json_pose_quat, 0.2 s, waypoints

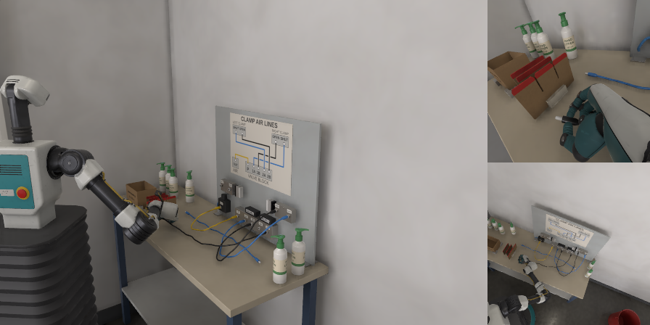R 463 -349 37, 36 69 -63, 88 -47 0, 1, tips 17 35 107, 19 57 108, 7 45 63, -10 43 56, -22 42 51. Base. Camera -1330 -900 809, 96 7 -26, 7 -100 0
{"arm": {"position": [0.463, -0.349, 0.037], "rotation": [0.224, -0.773, -0.465, -0.370], "gripper": 0.001, "thumb": [0.017, 0.035, 0.107], "index": [0.019, 0.057, 0.108], "middle": [0.007, 0.045, 0.063], "ring": [-0.010, 0.043, 0.056], "little": [-0.022, 0.042, 0.051]}, "base": [0.000, 0.000, 0.000]}

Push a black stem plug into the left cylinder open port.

{"arm": {"position": [0.469, -0.364, 0.043], "rotation": [0.223, -0.794, -0.436, -0.360], "gripper": 0.000, "thumb": [0.018, 0.041, 0.103], "index": [0.019, 0.051, 0.105], "middle": [0.007, 0.044, 0.063], "little": [-0.021, 0.041, 0.051]}}
